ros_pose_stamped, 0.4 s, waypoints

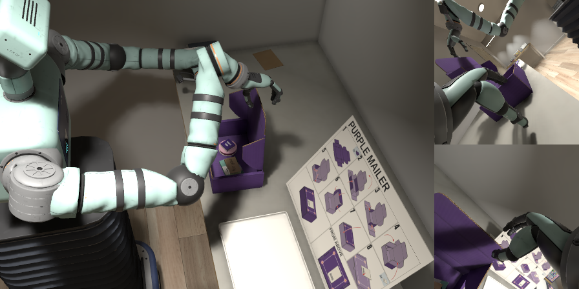R 587 -9 1150, 18 0 -98, 98 -4 18, 45, tips 13 10 104, 18 68 105, 3 68 105. L 483 209 902, 3 -56 -83, -3 83 -56, 81, tips 13 10 103, 18 -85 105, 4 -90 105. Base. Camera 305 -824 1956, 13 65 -75, 98 -20 0
right_pose: {position: {x: 0.5871, y: -0.0091, z: 1.1503}, orientation: {x: 0.717, y: 0.691, z: 0.064, w: 0.064}}
right_gripper: {position: 0.0454}
right_thumb: {thumb_x: 0.0128, thumb_y: 0.0102, thumb_z: 0.1044}
right_index: {index_x: 0.0179, index_y: 0.0683, index_z: 0.1053}
right_middle: {middle_x: 0.0031, middle_y: 0.0682, middle_z: 0.1051}
left_pose: {position: {x: 0.4825, y: 0.2095, z: 0.9018}, orientation: {x: -0.020, y: 0.955, z: -0.294, w: 0.008}}
left_gripper: {position: 0.0806}
left_thumb: {thumb_x: 0.0130, thumb_y: 0.0103, thumb_z: 0.1033}
left_index: {index_x: 0.0177, index_y: -0.0850, index_z: 0.1053}
left_middle: {middle_x: 0.0036, middle_y: -0.0898, middle_z: 0.1052}
base: {forward: 0.0000, left: 0.0000, turn_left: 0.000}

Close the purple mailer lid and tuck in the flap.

right_pose: {position: {x: 0.5881, y: -0.0088, z: 1.1408}, orientation: {x: 0.717, y: 0.691, z: 0.065, w: 0.065}}
right_gripper: {position: 0.0347}
right_thumb: {thumb_x: 0.0128, thumb_y: 0.0162, thumb_z: 0.1044}
right_index: {index_x: 0.0179, index_y: 0.0633, index_z: 0.1053}
right_middle: {middle_x: 0.0031, middle_y: 0.0632, middle_z: 0.1051}
left_pose: {position: {x: 0.4821, y: 0.2098, z: 0.8964}, orientation: {x: -0.020, y: 0.959, z: -0.283, w: 0.007}}
left_gripper: {position: 0.0700}
left_thumb: {thumb_x: 0.0127, thumb_y: 0.0096, thumb_z: 0.1032}
left_index: {index_x: 0.0181, index_y: -0.0742, index_z: 0.1068}
left_middle: {middle_x: 0.0044, middle_y: -0.0848, middle_z: 0.1062}
base: {forward: 0.0001, left: -0.0001, turn_left: 0.000}
